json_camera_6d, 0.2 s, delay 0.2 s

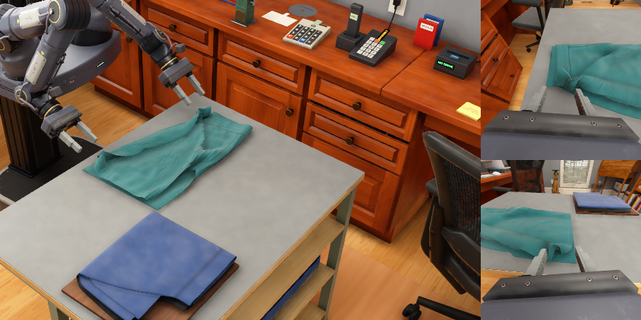R -448 -49 1830, 74 66 -10, -50 44 -75, 56. L -149 -206 2056, 60 79 10, -60 53 -60, 56. Base. Camera 1189, 6 -78 -62
{"right": {"position": [-0.448, -0.049, 1.830], "rotation": [0.455, -0.604, -0.654, -0.495, 0.439, -0.750], "gripper": 0.056}, "left": {"position": [-0.149, -0.206, 2.056], "rotation": [0.525, -0.298, -0.797, -0.601, 0.532, -0.596], "gripper": 0.056}, "base": [0.000, 0.000, 0.000]}

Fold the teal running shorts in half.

{"right": {"position": [-0.443, -0.056, 1.820], "rotation": [0.629, -0.575, -0.524, -0.390, 0.350, -0.852], "gripper": 0.059}, "left": {"position": [-0.150, -0.214, 2.049], "rotation": [0.473, -0.127, -0.872, -0.695, 0.554, -0.458], "gripper": 0.059}, "base": [0.000, 0.000, 0.000]}
